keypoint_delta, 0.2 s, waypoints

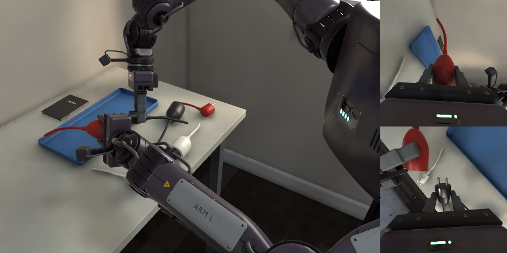R -130 503 730, -3 91 -40, -30 38 88, 36. L -210 490 656, -54 29 79, 7 -92 39, 49. Camera 618, 0 59 81, 100 0 0

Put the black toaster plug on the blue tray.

R481501521492525558510494495 L500500500500509496501491504
